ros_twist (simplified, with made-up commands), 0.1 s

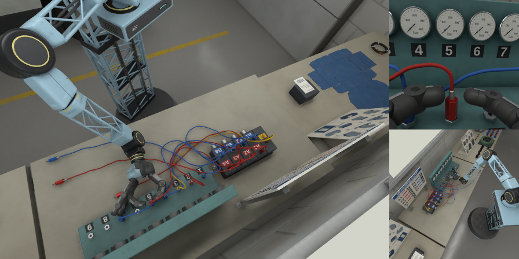R 650 -599 100, 81 -58 -2, -58 -81 -1, 24, tips 0 -24 157, 30 125 157, 0 23 160, -30 122 159. Base. Camera 796 -588 907, -19 40 -89, 84 54 6

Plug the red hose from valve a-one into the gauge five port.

twist: {linear: {x: -0.065, y: 0.044, z: 0.001}, angular: {x: 0.00, y: 0.00, z: 0.00}}
gripper: {position: 0.024}
thumb: {thumb_x: 0.000, thumb_y: 0.010, thumb_z: -0.003}
index: {index_x: 0.000, index_y: 0.000, index_z: 0.000}
middle: {middle_x: 0.000, middle_y: 0.000, middle_z: 0.000}
ring: {ring_x: 0.000, ring_y: -0.025, ring_z: 0.026}
cmd_vel: {linear: {x: 0.000, y: 0.000}, angular: {z: 0.00}}
